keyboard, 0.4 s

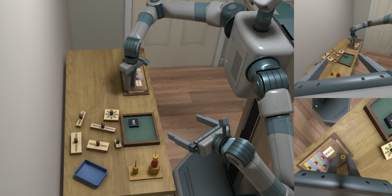R -13 1280 1428, -1 100 0, -63 0 -78, 28. L 199 992 895, -55 40 73, 78 -5 62, 128. Base. Camera 1319, 4 69 72, 100 -6 0

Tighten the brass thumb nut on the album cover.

R> q45
